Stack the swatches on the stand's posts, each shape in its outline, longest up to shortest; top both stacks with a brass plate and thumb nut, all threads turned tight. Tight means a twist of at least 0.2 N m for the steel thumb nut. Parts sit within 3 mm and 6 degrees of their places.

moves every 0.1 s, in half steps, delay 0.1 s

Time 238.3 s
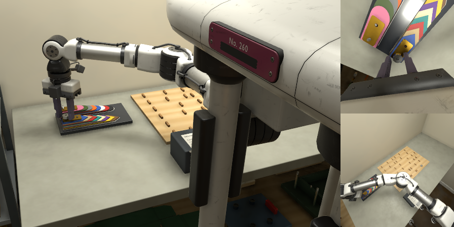C527 R415646520500600500599500485035e504595506

R500500500498386499500
R500500500498386499500e502500499
R500500500500384500500
R502500501500384500500e502496501
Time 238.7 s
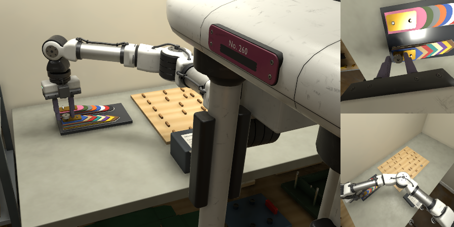C527 R415646520500600500578500563035e504595506

R500498500498384499500
R500500500498386499500
R500502500500386500500e502500501
R500502500499384502500
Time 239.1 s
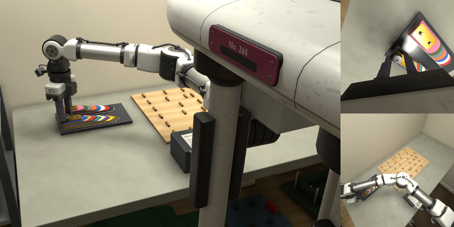C527 R415646520500600500507500600035e504595506

R500500500500384500500e500496500
R500500500498386499500
R498498499500386500500e498496499
R500500500500384500500
